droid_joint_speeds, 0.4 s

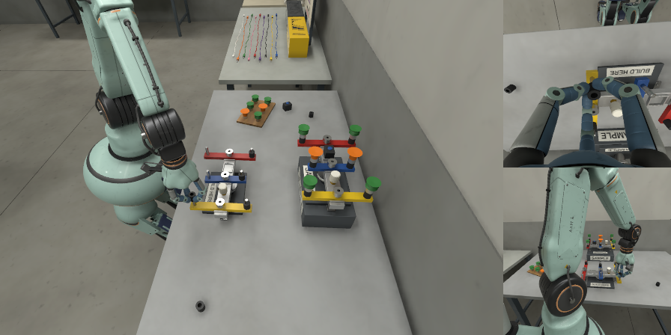R joints 47 4 132 12 38 -113, 216 -245 129, 1 0 -100, 55 84 1, 11, tips 0 -4 145, 15 9 146, -16 10 146. Torso joints 246. Base. Camera 451 -675 723, -8 68 -73, 100 8 -3

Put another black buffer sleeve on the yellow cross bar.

[-0.01, 0.05, 0.02, 0.02, -0.07, -0.02, 1.00, 0.000, -0.003, 0.003, 0.000, 0.000, 0.000, 0.000, 0.000, 0.000, 0.000, 0.000, 0.000, 0.000]
